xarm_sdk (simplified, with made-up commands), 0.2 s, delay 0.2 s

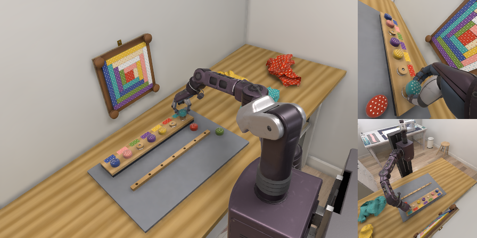R 583 -438 78, 1 0 -100, 89 45 1, 30, tips 13 18 104, 20 61 105, 6 61 105, -9 36 47, -18 35 42. Base. Camera -37 399 881, 47 -62 -63, -83 -55 -9
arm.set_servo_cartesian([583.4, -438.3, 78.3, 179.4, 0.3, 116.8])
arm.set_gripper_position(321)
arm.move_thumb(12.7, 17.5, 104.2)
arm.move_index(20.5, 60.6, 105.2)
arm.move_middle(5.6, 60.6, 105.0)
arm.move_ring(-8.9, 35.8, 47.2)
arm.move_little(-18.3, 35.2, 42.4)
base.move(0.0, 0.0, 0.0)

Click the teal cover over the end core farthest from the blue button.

arm.set_servo_cartesian([583.1, -437.5, 52.6, 179.4, 0.3, 116.7])
arm.set_gripper_position(163)
arm.move_thumb(14.8, 41.4, 97.2)
arm.move_index(18.2, 47.2, 101.4)
arm.move_middle(5.1, 49.2, 100.8)
arm.move_ring(-9.1, 36.0, 47.1)
arm.move_little(-18.0, 35.3, 42.2)
base.move(0.0, -0.2, 0.0)
